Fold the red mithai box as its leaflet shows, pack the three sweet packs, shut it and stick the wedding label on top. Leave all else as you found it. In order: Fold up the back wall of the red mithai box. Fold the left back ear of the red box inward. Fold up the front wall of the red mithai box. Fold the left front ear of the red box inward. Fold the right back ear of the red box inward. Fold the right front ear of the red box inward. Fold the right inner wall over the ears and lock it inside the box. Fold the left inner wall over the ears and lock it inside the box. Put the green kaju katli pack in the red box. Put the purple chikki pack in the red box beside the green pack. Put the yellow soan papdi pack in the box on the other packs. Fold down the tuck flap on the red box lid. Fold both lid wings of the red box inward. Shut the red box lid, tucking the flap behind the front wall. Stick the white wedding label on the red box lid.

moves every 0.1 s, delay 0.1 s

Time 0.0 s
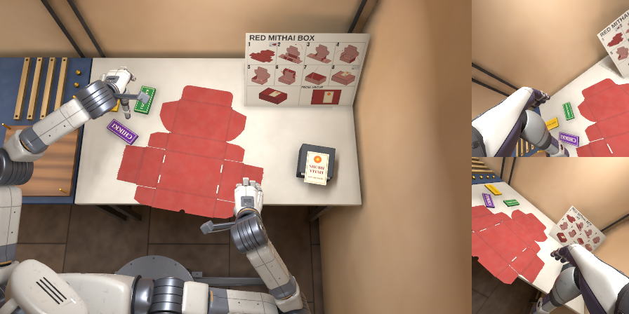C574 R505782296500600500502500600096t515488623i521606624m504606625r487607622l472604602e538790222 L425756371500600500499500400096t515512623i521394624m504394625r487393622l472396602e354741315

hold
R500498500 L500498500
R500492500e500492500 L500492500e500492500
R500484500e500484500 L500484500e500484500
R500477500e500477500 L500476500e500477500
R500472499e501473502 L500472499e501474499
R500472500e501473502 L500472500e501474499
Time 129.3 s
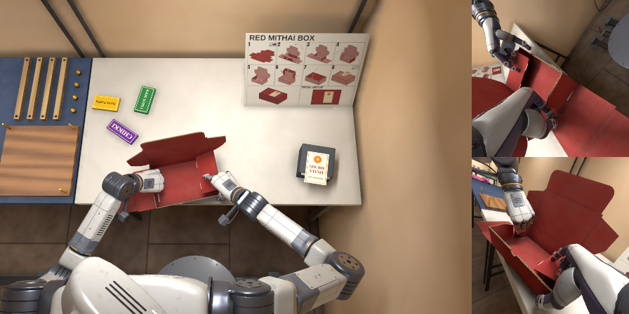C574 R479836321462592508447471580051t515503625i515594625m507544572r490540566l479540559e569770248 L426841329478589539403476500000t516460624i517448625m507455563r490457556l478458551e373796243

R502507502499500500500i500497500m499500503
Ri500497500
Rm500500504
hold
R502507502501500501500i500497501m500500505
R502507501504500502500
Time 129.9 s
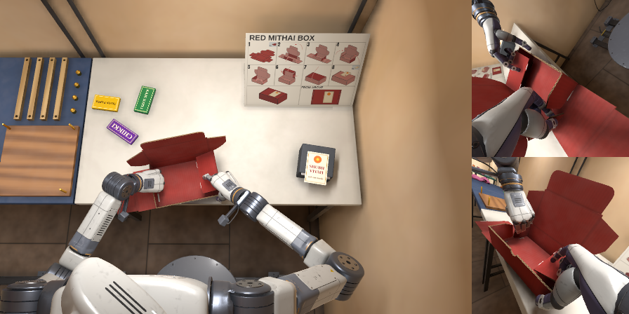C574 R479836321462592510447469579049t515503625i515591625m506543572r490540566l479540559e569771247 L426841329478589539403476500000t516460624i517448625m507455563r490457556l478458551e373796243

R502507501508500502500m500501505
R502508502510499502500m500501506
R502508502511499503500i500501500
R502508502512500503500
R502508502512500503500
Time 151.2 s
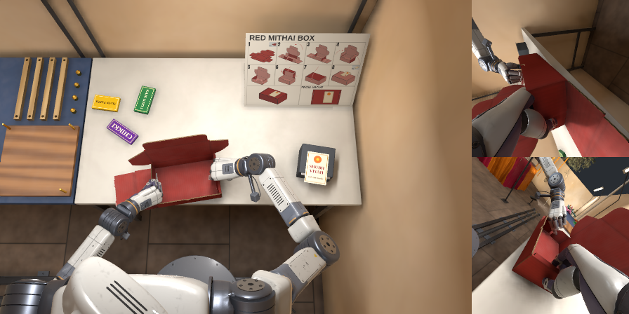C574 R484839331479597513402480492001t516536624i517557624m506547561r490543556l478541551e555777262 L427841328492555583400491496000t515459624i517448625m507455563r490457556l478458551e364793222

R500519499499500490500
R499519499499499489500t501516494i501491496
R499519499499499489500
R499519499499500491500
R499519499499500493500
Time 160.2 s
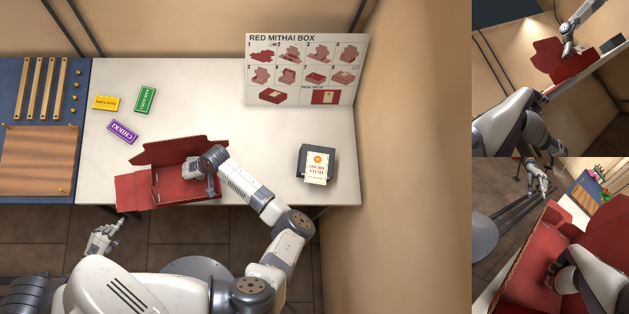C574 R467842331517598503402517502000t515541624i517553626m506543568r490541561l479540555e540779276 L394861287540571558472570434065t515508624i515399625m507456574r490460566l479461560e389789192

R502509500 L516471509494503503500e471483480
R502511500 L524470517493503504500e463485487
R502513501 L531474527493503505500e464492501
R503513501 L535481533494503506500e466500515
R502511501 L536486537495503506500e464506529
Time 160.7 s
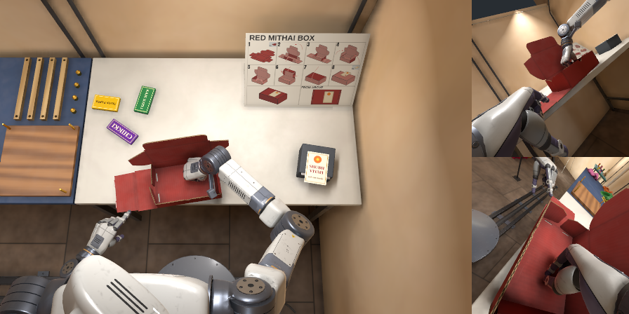C574 R468846331517598503402517502000t515541624i517553626m506543568r490541561l479540555e539780276 L403850293538579549465561429065t515508624i515399625m507456574r490460566l479461560e375783186

R504511501i500499499 L535491536495503506500e456507541
L532495530497504505500e458506546
Ri500501500 L530499525499506503500e464504547
L528501517500508502500e475503542
Rt501504498i500502501 L526501511501508502500e481501536
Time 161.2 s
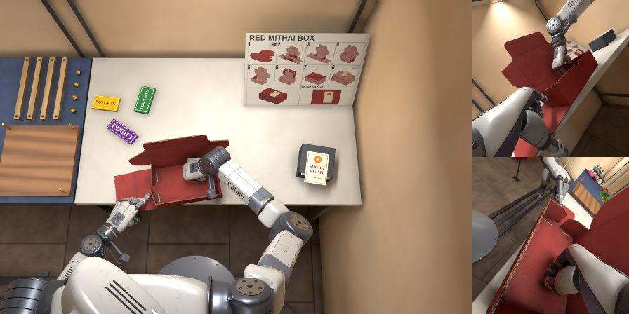C574 R467847332516599503401516502000t514539624i518550624m506543568r490541561l479540555e539780276 L419846307534584542455553428065t515508624i515399625m507456574r490460566l479461560e357785205

L522500505501507502500e487500526
R506510500 L515500502500505501500e493500516
L500500500500501499500e502501496
Ri500503501 L485499498500497498500e512501477
L472500492500494497500
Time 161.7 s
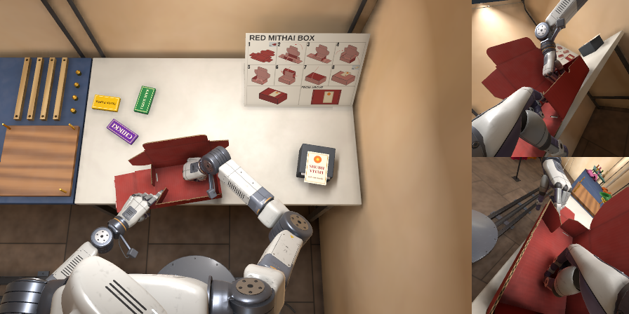C574 R467847332516599503401516502000t515539624i518549624m506543568r490541561l479540555e539780276 L427846309536585539448553433065t515508624i515399625m507456574r490460566l479461560e352786216

L464501486501493496500
Rt500504499 L461506476502493495500
L461509469504494494500
L463511465504495494500e535492462
L465512466505495494500e527492473
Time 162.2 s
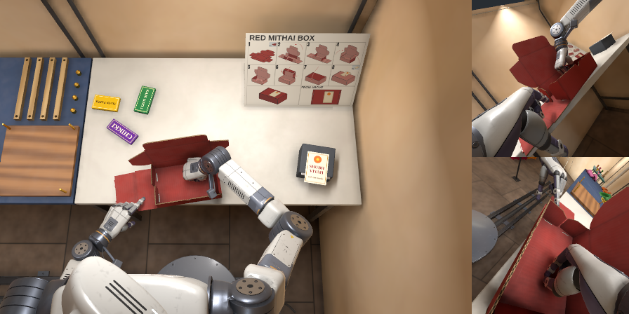C574 R467847332516599503401516502000t515539624i518550624m506543568r490541561l479540555e539780276 L409848299538580546460560430065t515508624i515399625m507456574r490460566l479461560e371784190

Ri500503501 L469520472506494495500
Rt500503499 L474528478507493495500
Rt500503498 L482531486507494496500
L489526493507495497500
L495516498
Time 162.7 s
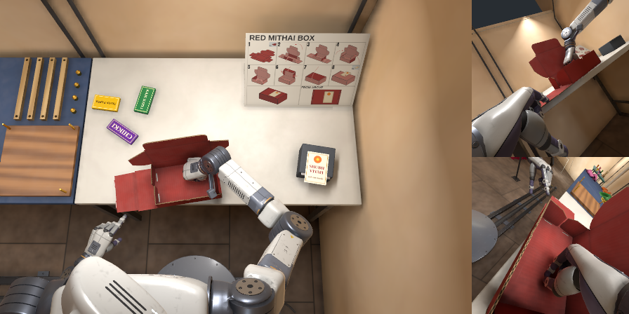C574 R467847332516599503401516502000t515539623i518550624m506543568r490541561l479540555e539780276 L397857288540572557471569434065t515508624i515399625m507456574r490460566l479461560e382786188

Rt500503499 L498507500
L500502501500500500500
hold
hold
Rt500503499
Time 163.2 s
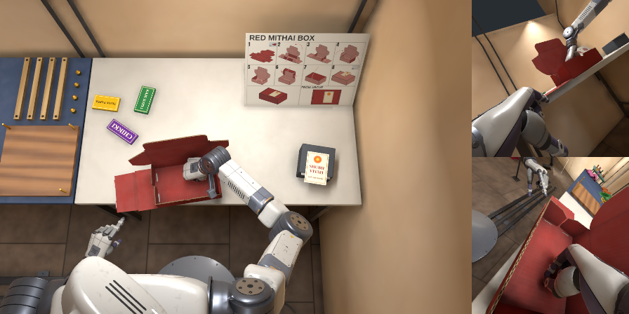C574 R467847332516599503401516502000t515539623i518550624m506543568r490541561l479540555e539780276 L395861287539568561474572436065t515508624i515399625m507456574r490460566l479461560e384788191

hold
hold
L501500502
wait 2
L501502507502499499500
L501504513505498498500
L500507521509497496500
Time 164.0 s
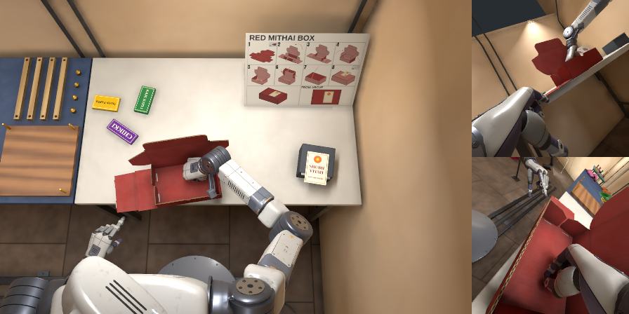C574 R467847332516599503401516502000t515539623i518550624m506543568r490541561l479540555e539780276 L395861288539568562474573436065t515508624i515399625m507456574r490460566l479461560e385788192

L500508525511496495500
L500505526512496496500
L501500523512497496500
L499491516511499498500e498506518
Ri500504501 L500484510509501499500
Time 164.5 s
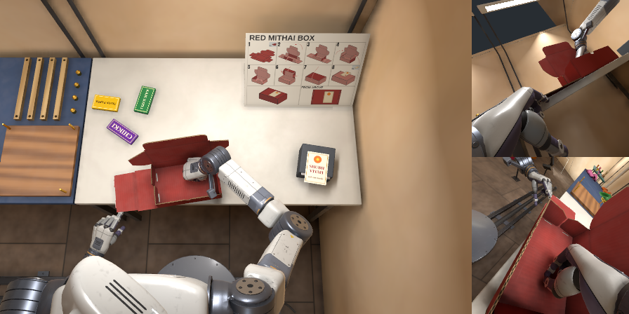C574 R467847332516599503401516502000t515539623i518550624m506543568r490541561l479540555e539780276 L395863299540553575483585449065t515508624i515399625m507456574r490460566l479461560e389795207

L501476505508504501500
L504472504507506502500
L506468505507509505500i499499500
L509466506505510507500t500499500
L516463508503512508500t500493502i500504501m500500499r500500499l500500499e485492483
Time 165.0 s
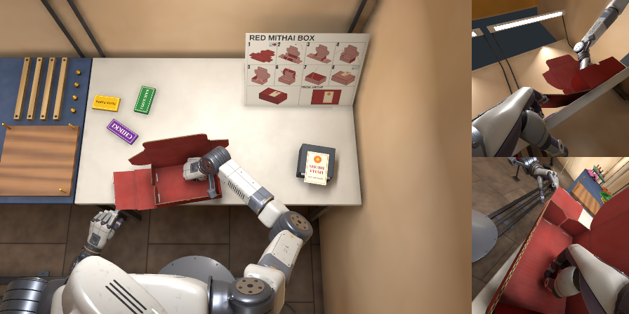C574 R467847332516599503401516502000t515539623i519550624m506543568r490541561l479540555e539780276 L396851302545543578479590463064t515508624i515401626m507456574r490460566l479461560e386795206

L523462509501513510500t500485502i500510502m500500497r500500497l500500498e483491483
L529463512500513511500t500475502i501521502l500500497e481491488
L532466514498513512500t501475501i502522501m500500497r500500497l501500497e475492493
L535472516497514513500t502470497i503527497m500500497r500500497e468494503
L538478518496514514500t502473494i502520496l501500498e465496513
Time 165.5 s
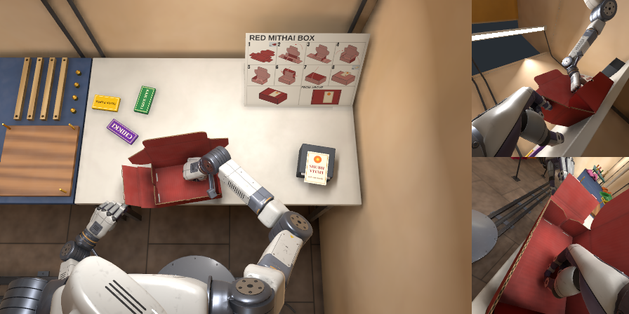C574 R467847332516599503401516502000t515539623i519550624m506543568r490541561l479540555e539780276 L409832307553552568454584471023t516481627i516430629m507456571r490460563l479461556e374790199

L538484520495513516500t501490497i501504498m500500499r499500500l500499500e465498523
L537489520494512517500t499500499i499497499m500500503r500500502l500500502e465498530
L536494519494510518500t498520502i498478501m500500505l500500503e463498537
Rt501509498i499504502m500500501 L534499519493507518500t498509501i497487500r500500502l500500504e463495545
Rt502517495i500497499m500501500 L526503518492505519500t499516500i498474500r500500502l500500502e464493549
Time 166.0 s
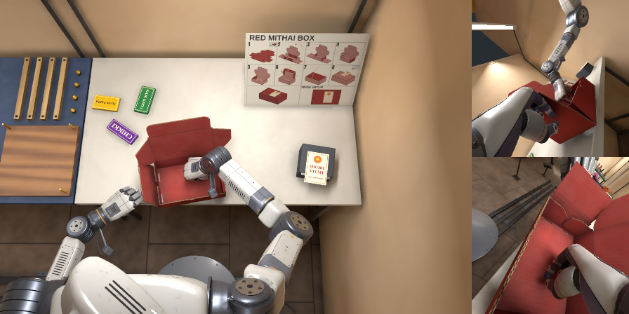C574 R468847332517598503401517502000t513536623i519546622m506543568r490541561l479540555e539780276 L424827313550569553431568477004t516469624i517443624m507456572r490460563l479461557e361789210

Rt503522493i501492497m500501498r500501498l500501498 L519505517491505519500t500502500i498483501r500500502e473494549
Rt504523493i501491497m500500497r500501497 L514508514489505518500t500513500i498466501r500500502e489499543
Ri501491496m500500497 L512509513488504518500t500502500i498475501e505505536
Ri499491496m500500497r500501497l500501498 L509512512487503519500t500510500i499468498e515509531
Rm500501498 L509513511488503519500t500502500i500476499
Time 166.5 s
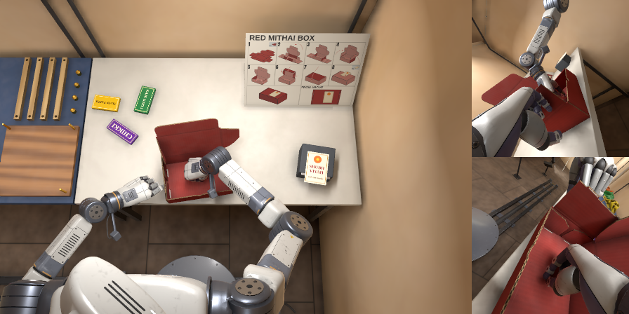C574 R468847332518598504402518502000t510543622i521543622m506544565r490542558l478541553e539780276 L431829319530587538412541476029t515485624i515424624m507456574r490460566l479461559e351787230

Ri497498499 L508514510488502519500t500503500i501477498
Rm500501499l500500499 L508513508488502519500t500497500i501492500
Rt506511496i498497498 L508512507488501520500t501490499i502510500r500500499
Rt508511497i501494497 L507511507489501520500t501478497i502525499m500500497r500500497l500500498
Rt509511497 L506510506489501519500t503468492i504534494l501500497
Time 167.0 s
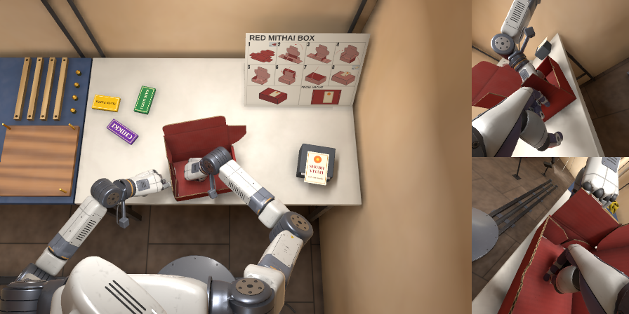C574 R468847332517598504402517502000t508550620i518541621m506545563r490543556l478542551e539780276 L433834322504598521404509475034t515484624i514415625m507456574r490460566l479461559e358791244

L503509505490501519500t503468489i504532490m500500497r500500497
Rt508502500i501501501m500500498r499501498l500501499 L501507503492500518500t499512503i499490503m499500502r500500502l500500502
Rt507496502i500508504m500500499 L499506502494500518500t498520506i497484505r500500502l500500502
Rt506496502m500499501r500500501l501499501 L499505501494500517500m500500503
Rt507500500i500503501m500498504r500498504l501498503 L500505500494500517500t499503501i499499500r500500501l500500501
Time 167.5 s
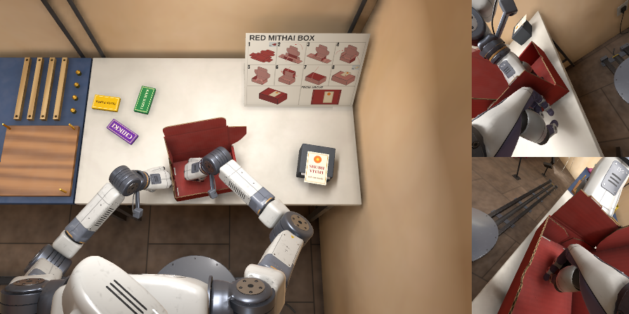C574 R468847332517598504401517502000t508549621i519543622m506546562r490543555l478543550e539780275 L433837323476597509405479476010t516470623i516433625m506456573r490460565l479461559e367791256

Rt508507498i501497498 L501505500494500517500t500493499i500506499m500501500r500499500l500499500
Rt508513495i501492495m500500501r500500501 L502504500495500516500t501486497i502513497m500500497r500499498l500500498
Ri501493496m500501499r500501499l500501499 L501503500496500513500t503476492i504523492m500500497r500500497
Rt508512496i500494497m500501498r500501498 L500502500t503475491i504524491m500500497r500500497l501500497
Ri501495498 L499501500t503474488i504524489m500500497r500500497
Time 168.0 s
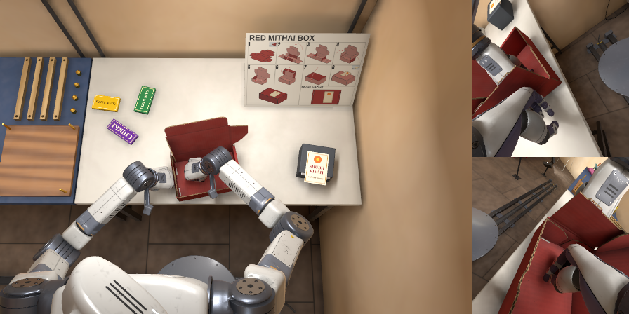C574 R468847332517598504401517502000t508550621i519540620m506545565r490542558l478541553e539780275 L431838323455589504412457478000t516462621i517444622m506456572r490459563l479461557e372791263

L499500500498500503500t502479490i503519491m500500497r500500497l501499498
Rm500500499r500501499 L499500500t501485493i502513494m500500497r500500497l500500498
Ri501495497l500500499 L498500499t501492497i501507498m500500497r499500497l500500498
Rt507503500i500502501m500501497r500501498l500501498 Lt500501500i500500501m500500497l500500498
Rt507496502i500508504m500500498l500501499 Lt500508502i499492503m500500497r500499497l500499498
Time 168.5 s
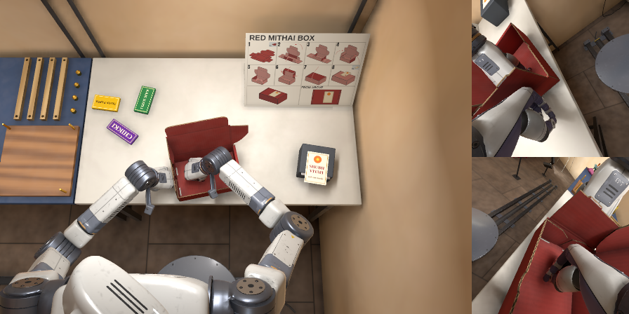C574 R468847332517598504401517502000t508550621i519540621m506546564r490543556l478542551e539780275 L430837322452588503414454478000t516457620i517447622m506456568r490460559l479460554e372791264

Rt506496502m500499501r500499501l501499501 Li499493502m500500497r500499498l500499498
Rm500498504r500498503l501498503 Lt500500501i500499500m500500499r500498500l500499500
Rt506494503i499508503m500498505r500498505l501498504 Lt502483494i503517493m500500501r500499502l500500501
Rm500499506r500498506l501499505 Lt504468484i506530483m500500501r500499501
Rm500499506r500499506l501499505 Lt505469482i506528482m500499500r500499499l500500499
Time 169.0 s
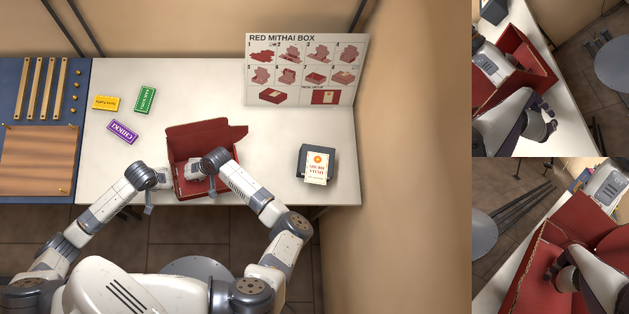C574 R468847332517599504401517502000t508549621i519542623m506544565r490542558l478540553e539780276 L429837322452588503414453478000t516459621i517446623m507456565r490458558l478459552e372791264

Rt507495503m500500506r500499505l501499504 Lt504478488i504520488m500500497r500499497l500499498
Ri498508503l500499503 Lt503487493i503512494m500500497
Rm500500503r500500502 Lt502495497i501505498m500500497r499499498l500499498
Lt501504500i500497501m500499497r499499498l500499498
Lt500510502i497491503
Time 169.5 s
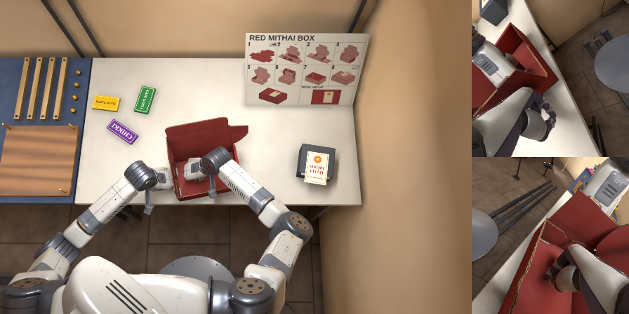C574 R468847332517599504401517502000t507548622i518543623m506544573r490540565l478539559e539780276 L429837322452588503414454478000t515456620i519447622m507455562r490457555l478458550e372791264

Lt500509502i498491503m500500502r500500501l501500501
Lt500499500i499501500m500501505r500501504l501502503
Lt502480492i503521490m500501505r500502504l501502504
Lt505466482i507535479m500500502r500501502l501501502
Lt504471483m500500499r500500499l500499500
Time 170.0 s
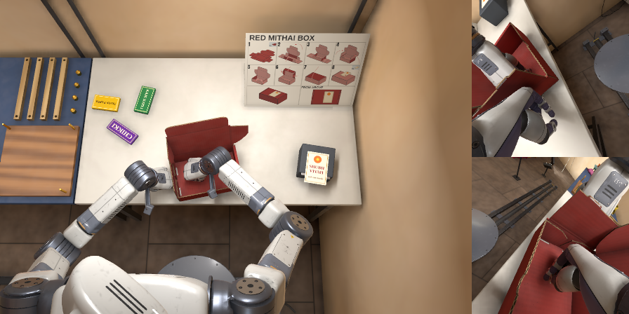C574 R468847332517599504401517502000t507548622i518543623m506543574r490540566l478539559e539780276 L429838322452588502414453478000t515458620i518446623m507456565r490458558l478459552e372791264

Lt504480490i502520489m500500497r500499497l500499498
Lt505490495i503512494m500500497
Lt504498499i502504499m500500497r500499498l500499498
Lt503506502i499497502m500499497r500499498l500499498
Lt501514504i494488504m500499498
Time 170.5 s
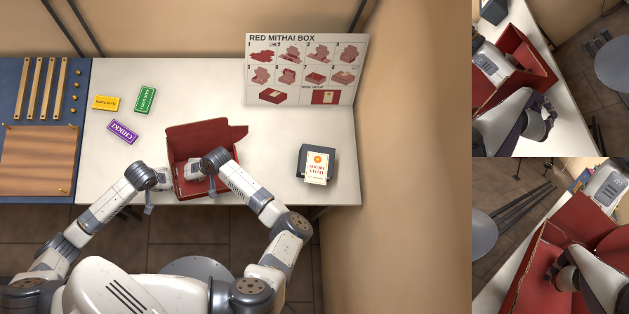C574 R468847332517599504401517502000t507548622i518543623m506543574r490540566l478539559e539780276 L429837322452588503414453478000t514453618i523450621m507455562r490457556l478458551e372791264

Lm500500502r500500501l501501501
Lt501500500i499501499m500501505r500501504l501502503
Lt503480492i503522490m500501505l501502504
Lt505465483i506535480l501500502
Lt504471484m500500499r500500499l500499500
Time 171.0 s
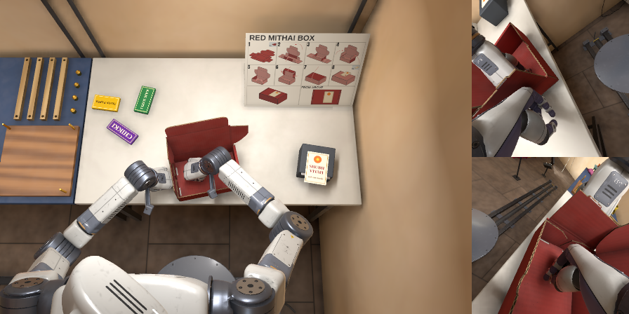C574 R468847332517599504401517502000t507548622i518543623m506543574r490540566l478539559e539780276 L429838322452588502414453478000t515455619i525451621m507456565r490458558l478460553e372791264

Lt504486493i498510494m500500497r500499498l500499498
Lt505499500i501500501
Lt505505503i501493506m500500497r500499498l500499498
Lt504512505i500487507m500499497r500499498l500499498
Lt502518507i498482508r499499498
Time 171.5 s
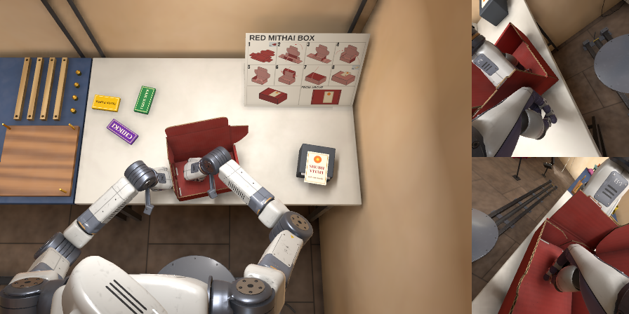C574 R468847332517599504401517502000t507548622i518543623m506543574r490540566l478539559e539780276 L429837322452588503414453478000t511447616i521457619m507455562r490457556l478458551e372791264

Lm500500501r500501500l501501501
Lt502514504m500501504r500502503l501501503
Lt502498499i501504498m500501506r500502504l501502504
Lt503479491i502523489
Lt506466483i506534479m500500501r500500501l500500501
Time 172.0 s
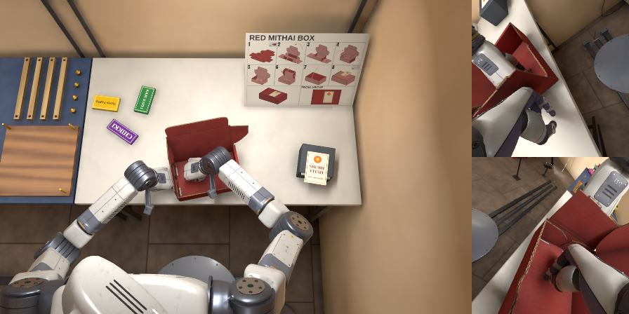C574 R468847332517599504401517502000t507548622i518543623m506543574r490540566l478539559e539780276 L429837322452588502414453478000t512463621i519442626m507456564r490458558l478459552e372791264

Lt505471483m500500498r500499499l500499499
Lt506480489i507520488m500500497r500499497l500499498
Lt506490494i505511494m500500497
Lt505504502i501492505m500500497r500499498l500499498
Lt503511505i500486508r500499498l500499498
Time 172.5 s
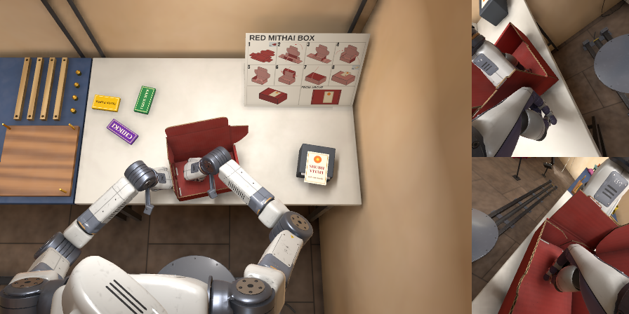C574 R468847332517599504401517502000t507548622i518543623m506543574r490540566l478539559e539780276 L429837322452588503414453478000t511447614i521460617m507455563r490457556l478459552e372791264

Lt500518507i497481509m500499498r500499498l500499498
Li498485507m500500501r499500500l501500501
Lm500500504r500501503l501501503
Lt502497499i501505498m500501505r500502504l501502504
Lt503479491i502523488m500501504r500501503
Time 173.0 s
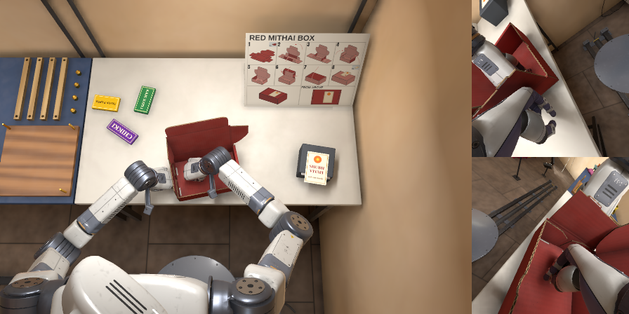C574 R468847332517599504401517502000t507548622i518543623m506543574r490540566l478539559e539780276 L429837322452588503414453478000t512463621i519441627m507455563r490457556l478458551e372791264

Lt506466483i506534478m500500501r500500501l500500501
Lt505471484m500499498r500499499l500499499
Lt506479489i507519488m500500497r500499497l500499498
Lt507492496i504506497m500500497
Lt505505503i501490507m500500497r500499498l500499498
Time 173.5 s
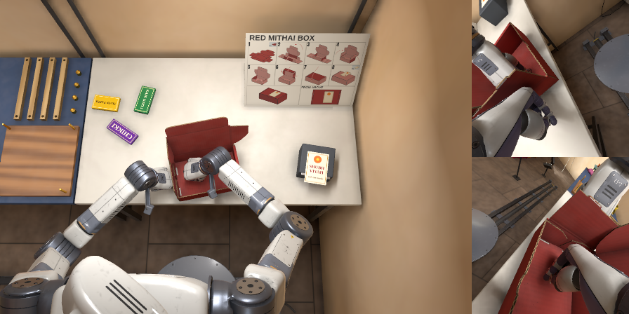C574 R468847332517599504401517502000t507548622i518543623m506543574r490540566l478539559e539780276 L429837322452588502414453478000t509446615i520463614m507455565r490457558l478459552e372791264

Lt503512506i500484509r500499498l500499498
Lt501518507i498481509m500499497r500499498
Lt500516505i498484506m500500501r500501500l501501500
Lt502513504m500501504r500501503l501501502
Lt501498499i500504498m500501506r500502504l501502504
